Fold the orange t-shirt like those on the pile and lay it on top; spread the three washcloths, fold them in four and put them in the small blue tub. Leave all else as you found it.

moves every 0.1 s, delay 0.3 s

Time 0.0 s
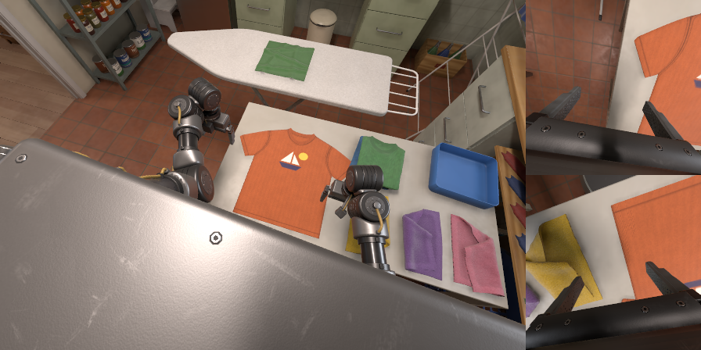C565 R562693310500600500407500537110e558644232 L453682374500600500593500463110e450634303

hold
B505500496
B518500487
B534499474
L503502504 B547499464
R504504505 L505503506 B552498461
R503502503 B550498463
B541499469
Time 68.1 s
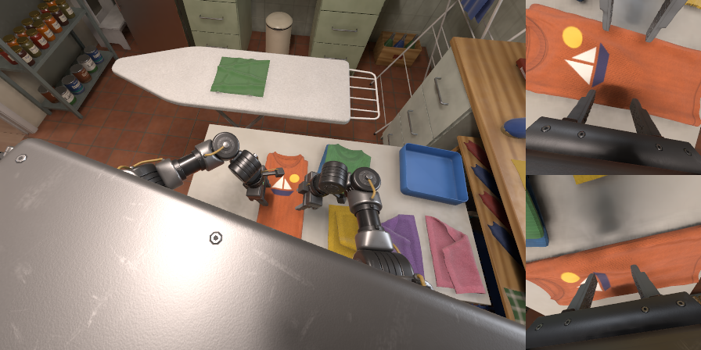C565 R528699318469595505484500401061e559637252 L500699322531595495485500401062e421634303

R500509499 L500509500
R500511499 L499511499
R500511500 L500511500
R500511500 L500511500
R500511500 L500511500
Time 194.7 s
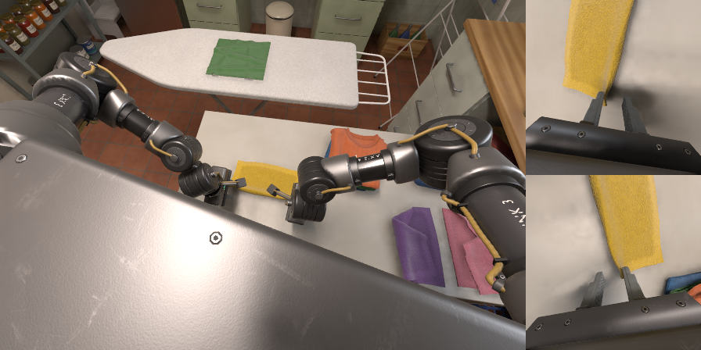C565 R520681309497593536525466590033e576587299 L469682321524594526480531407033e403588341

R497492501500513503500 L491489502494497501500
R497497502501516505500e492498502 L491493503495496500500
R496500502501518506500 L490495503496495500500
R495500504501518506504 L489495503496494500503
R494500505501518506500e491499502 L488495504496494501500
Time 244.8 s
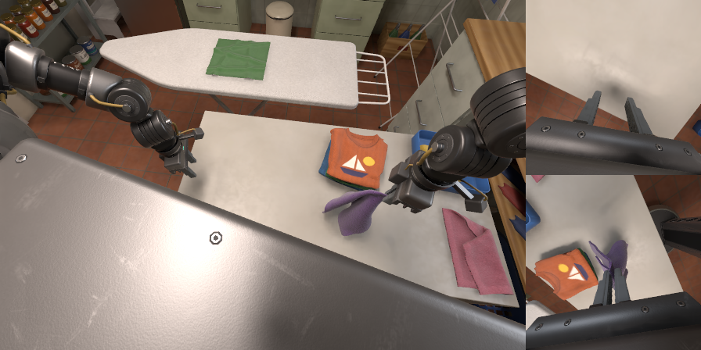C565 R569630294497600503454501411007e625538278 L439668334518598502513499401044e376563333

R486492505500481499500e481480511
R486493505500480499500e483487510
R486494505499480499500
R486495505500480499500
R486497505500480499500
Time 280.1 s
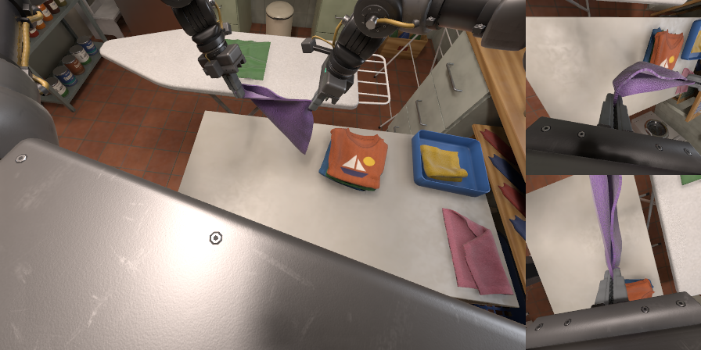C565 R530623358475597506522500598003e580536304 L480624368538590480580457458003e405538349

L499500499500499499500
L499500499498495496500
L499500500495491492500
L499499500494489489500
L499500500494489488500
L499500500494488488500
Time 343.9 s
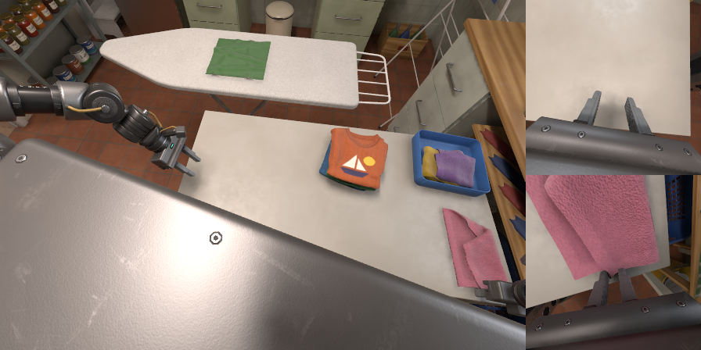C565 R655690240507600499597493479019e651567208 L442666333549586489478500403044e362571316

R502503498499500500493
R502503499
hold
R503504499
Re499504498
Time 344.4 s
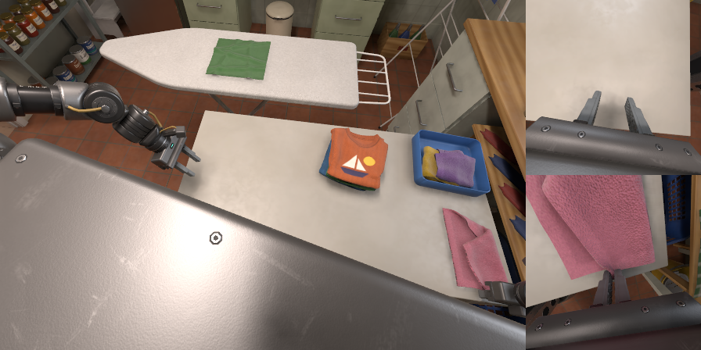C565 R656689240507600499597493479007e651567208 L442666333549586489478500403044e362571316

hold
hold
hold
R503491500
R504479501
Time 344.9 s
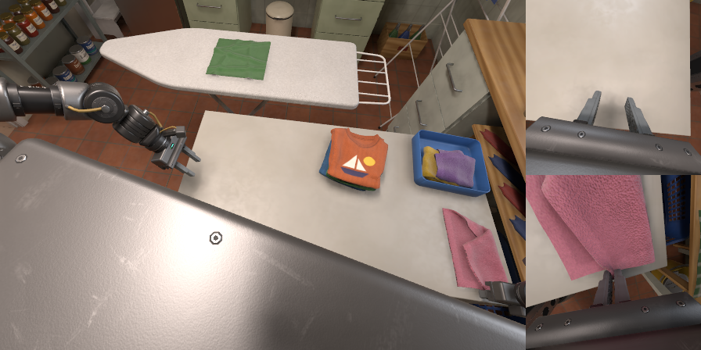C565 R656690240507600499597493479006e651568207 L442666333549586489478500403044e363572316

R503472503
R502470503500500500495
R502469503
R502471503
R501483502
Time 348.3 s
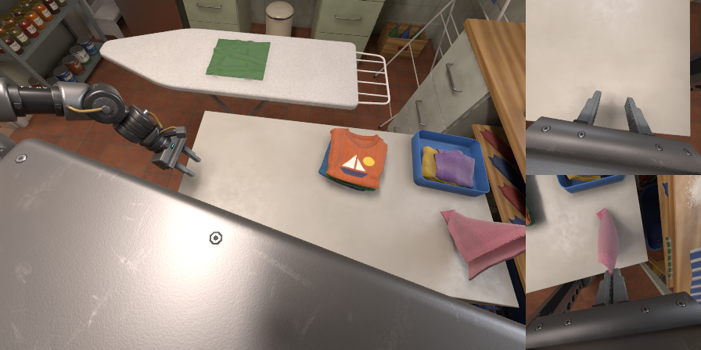C565 R647623268500600500598500479003e652543210 L441666333549587489478500403044e362572316

R464480514e490466522
R464485513e491475523
R463491512e492483524
R463496511500500500500e491486527
R463498510500500499500
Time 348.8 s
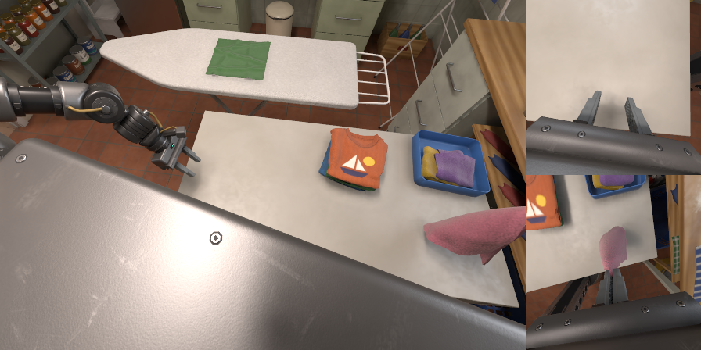C565 R629608276501600500598499479003e648525221 L442666333549586488478500403044e362572316

R463497509
R461497510500500499500
R460498510
R460498509499500499500
R460498509e476485537
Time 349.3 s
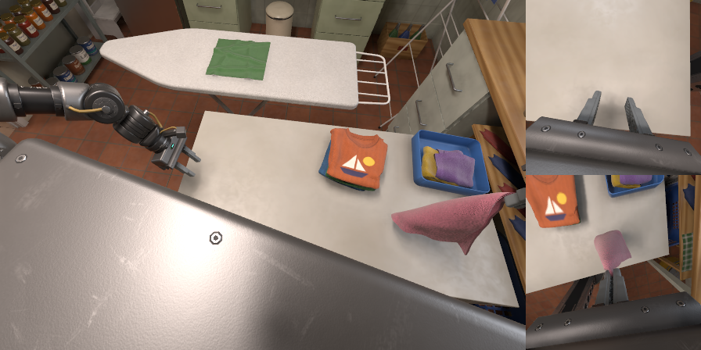C565 R608605283502600500598498479003e641516239 L441666333549587488478500403044e362572316

R459498510500500499500
R459498510500500499500
R459499509500500499500
R459499509500500499500
R459499510500500499500e463490534
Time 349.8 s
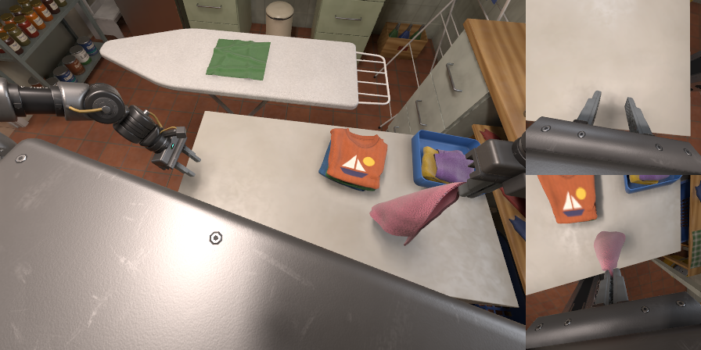C565 R590604287505600499598495479003e632510255 L441666333549587489478500403044e362572316

R459499510499500499500
R460499510499500499500
R460499511500500499500
R460500514500500499500 L501499501500500498500
R459500516500500499500 L502498502499500497500
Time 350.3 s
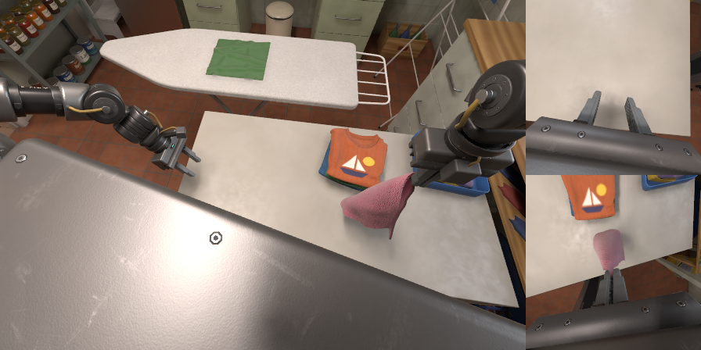C565 R568604293507600498597493479003e614505274 L441666333549587489478500403044e362572316

R458500519500500498500e454498522 L504497503499500497500
R456500523e451498520 L507495505499500496500
R456501526500500499500 L508494507500500496500
R458501528500500499500 L509493508500500496500
R463502528 L512492509499500497500
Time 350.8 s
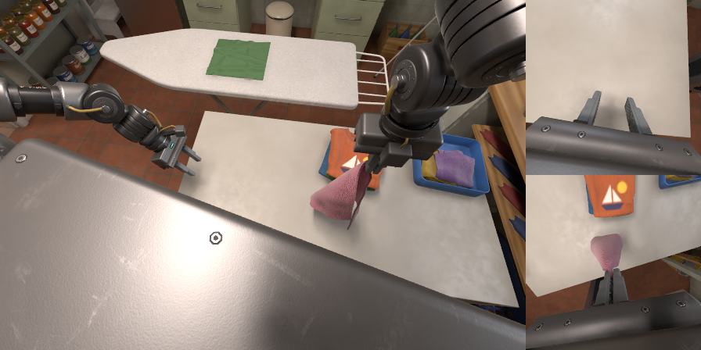C565 R545603302510599498597489479003e587504290 L443665334552585488478499403044e362572316

R468502528500500499500 L514491510499500497500
R475502528500500499500 L516490512499500496500
R481501526500500498500 L516489513499499496497
R487501525501500499500 L517488514499500496500
R492501524 L518487514499500497500
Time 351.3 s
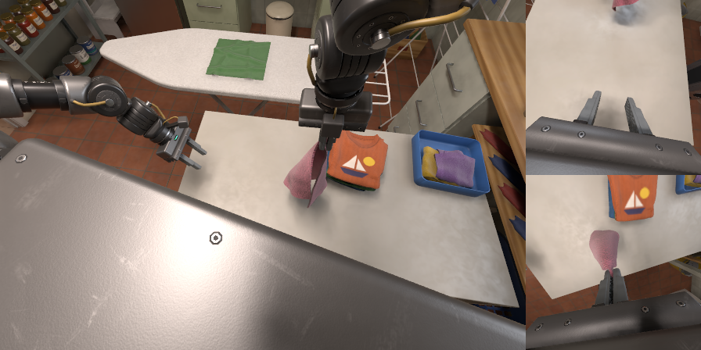C565 R527604315512599497597488479003e570507296 L448662338557581487478500403044e364572318

R495502525 L520487515499500497500
R496502525 L521486516500500497500
R497502526 L521486516500500496500
R498502527 L520486517499500496500
R499502528 L520486516499500496500
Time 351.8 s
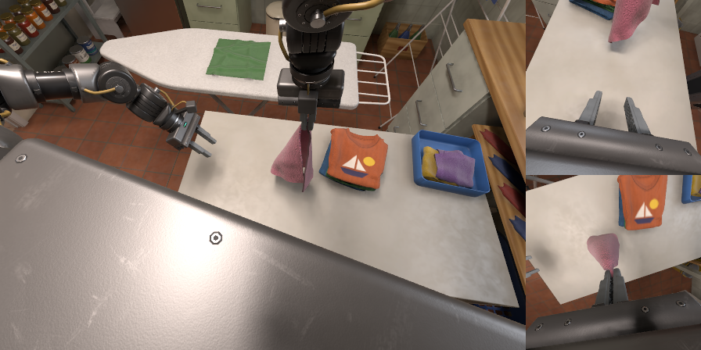C565 R520605328513599497597486479003e558510298 L457656346562577486478499402041e369574323

R500502527 L519486516499500497500e512498512
R501502518e491510503 L513491510
Re500513505 L506496504500500499500
Re506516507
R501499500e505517507 L501499500
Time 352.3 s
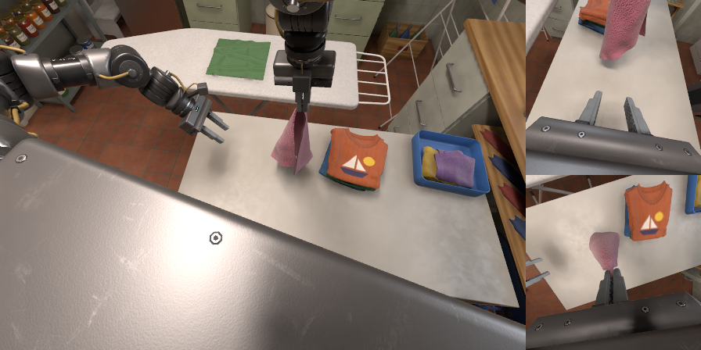C565 R519606342513599497597486479003e550514300 L467649354567573484478499402041e375575328

R502500511 L508494506500500499500
R503502521 L515490512500500498500
R503502518 L512492510500500498500
R501501508
L500499500
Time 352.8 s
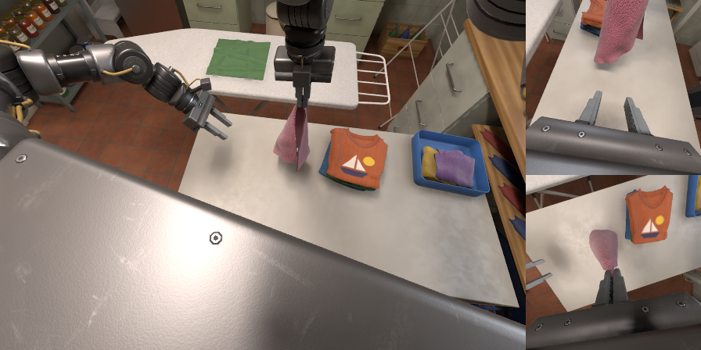C565 R520606347513599497597487479003e548523303 L471646357568572484478500402041e378575332

hold
hold
hold
L500501500
L500501500
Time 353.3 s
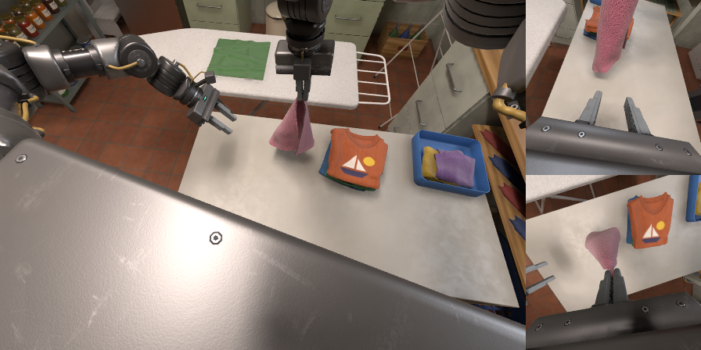C565 R520607350513599497597486479003e546524303 L473645359569571484478500403041e379575332

L500501500
hold
hold
hold
hold
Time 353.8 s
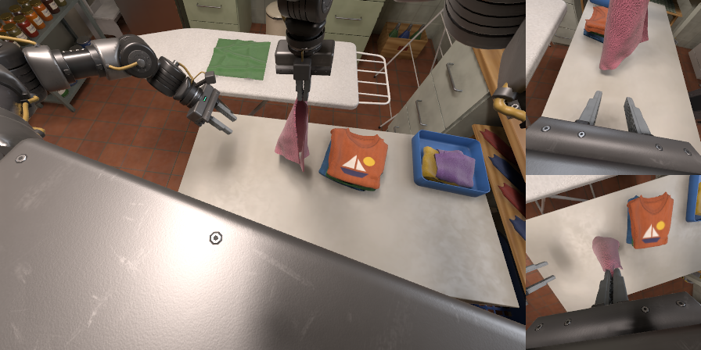C565 R520607350513599497597486479003e546523303 L473645359569571484478500402041e379575332

hold
hold
hold
hold
hold
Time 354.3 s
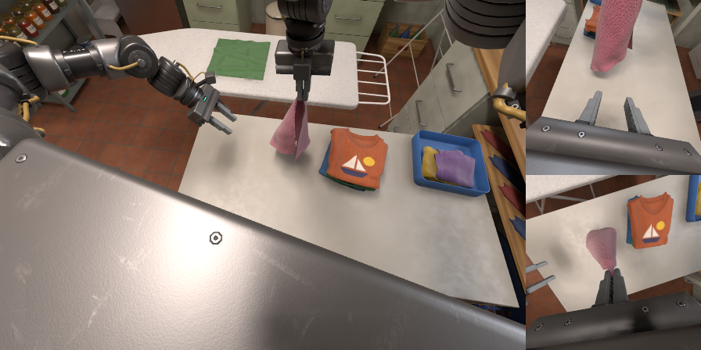C565 R520607350513599497597486479003e546523303 L473645359569571484478500402041e379575332

hold
hold
hold
hold
hold
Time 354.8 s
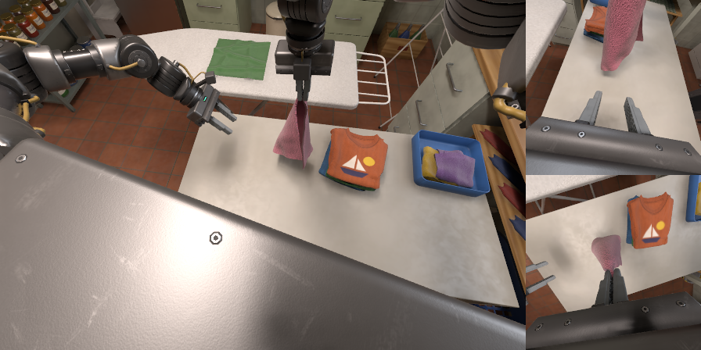C565 R520607350513599497597487479003e546523303 L473645359569571484478500402041e379575332

hold
hold
hold
hold
hold
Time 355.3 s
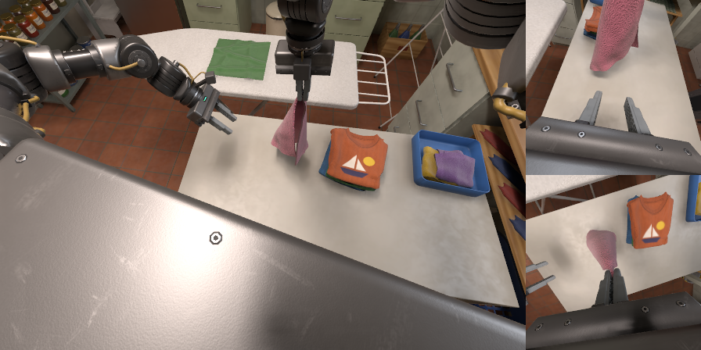C565 R520607350513599497597487479003e546523303 L473645359569571484478500402041e379575332

hold
hold
hold
hold
hold
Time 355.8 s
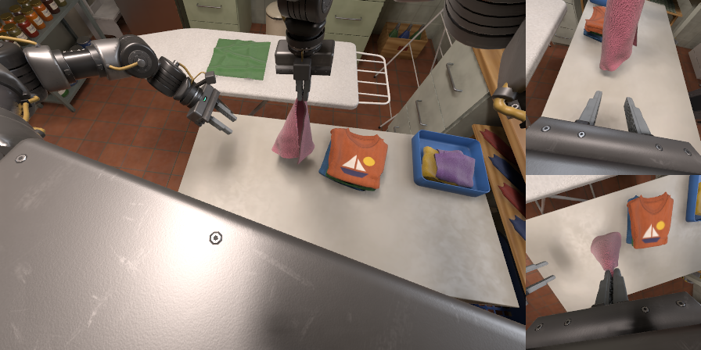C565 R520607350513599497597487479003e546523303 L473645359569571484478500402041e379575332

hold
hold
hold
hold
hold
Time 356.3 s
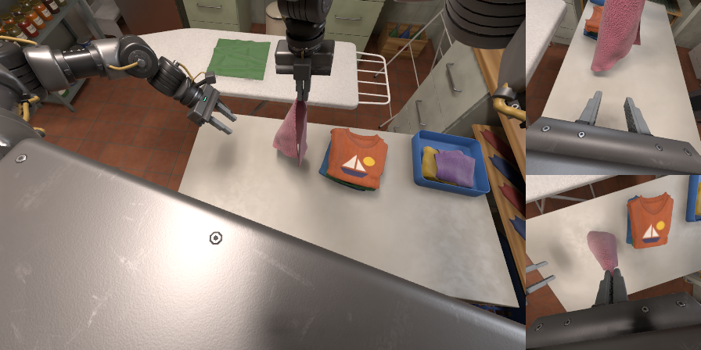C565 R520607350513599497597487479003e546523303 L473645359569571484478500402041e379575332

hold
hold
hold
hold
hold
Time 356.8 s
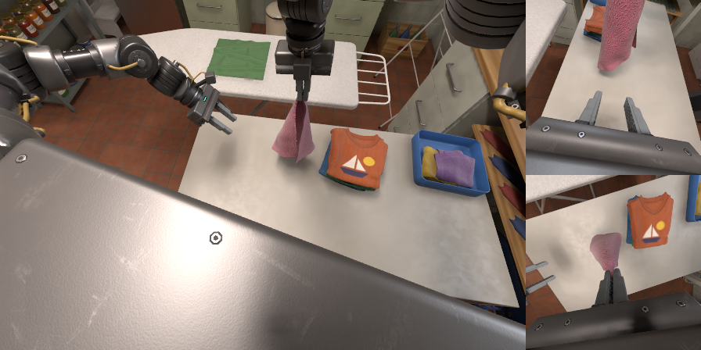C565 R520607350513599497597487479003e546523303 L473645359569571484478500402041e379575332

hold
hold
hold
hold
hold
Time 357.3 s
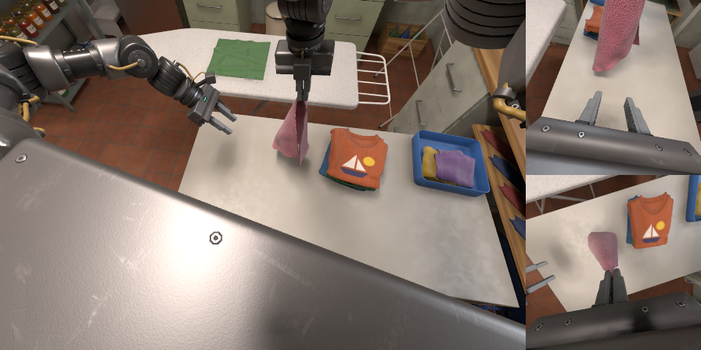C565 R520607350513599497597487479003e546523303 L473645359569571484478500402041e379575332

hold
hold
hold
hold
hold
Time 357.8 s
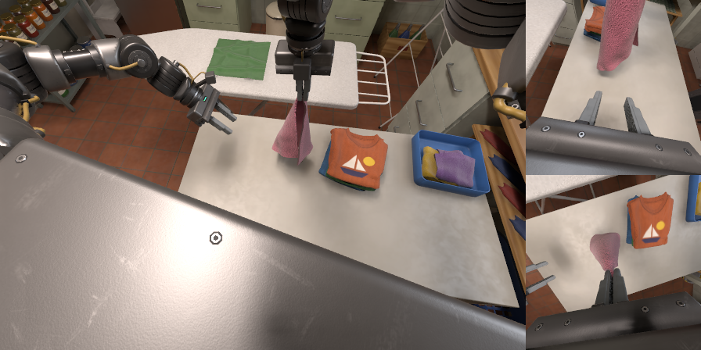C565 R520607350513599497597487479003e546523303 L473645359569571484478500402041e379575332

hold
hold
hold
hold
hold
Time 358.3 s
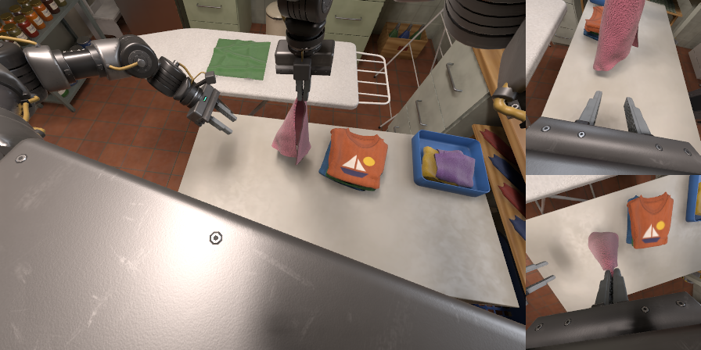C565 R520607350513599497597487479003e546523303 L473645359569571484478500402041e379575332

hold
hold
hold
hold
hold
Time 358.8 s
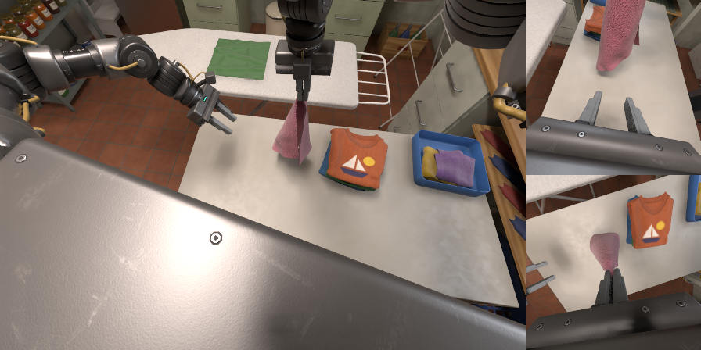C565 R520607350513599497597487479003e546523303 L473645359569571484478500402041e379575332

hold
hold
hold
hold
hold
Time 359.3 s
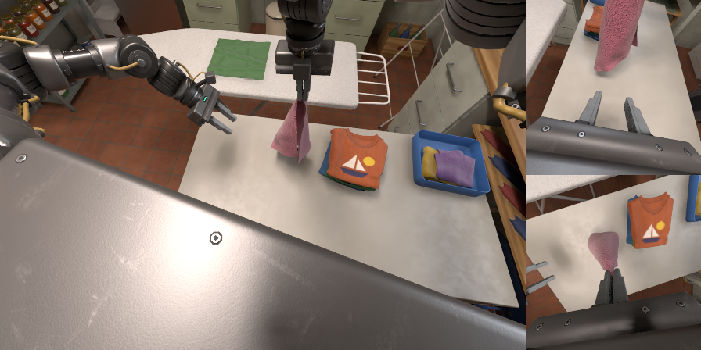C565 R520607350513599497597487479003e546523303 L473645359569571484478500402041e379575332

hold
hold
hold
hold
hold
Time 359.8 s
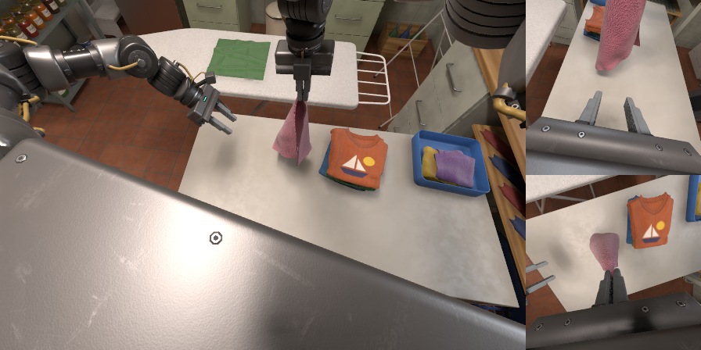C565 R520607350513599497597487479003e546523303 L473645359569571484478500402041e379575332

hold
hold
hold
hold
hold
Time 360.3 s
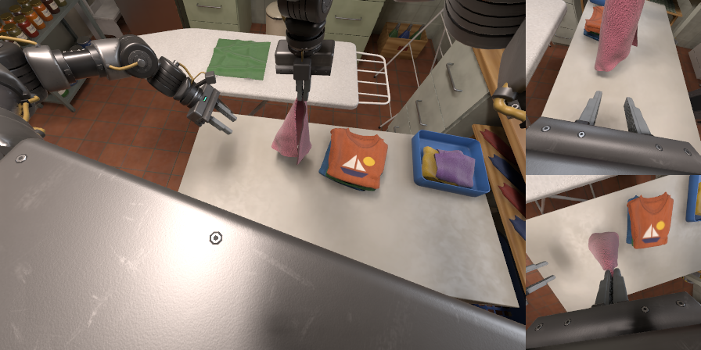C565 R520607350513599497597487479003e546523303 L473645359569571484478500402041e379575332

hold
hold
hold
hold
hold
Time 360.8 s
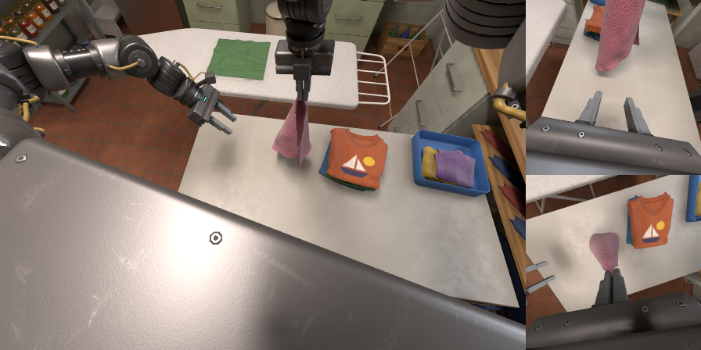C565 R520607350513599497597487479003e546523303 L473645359569571484478500402041e379575332

hold
hold
hold
hold
hold
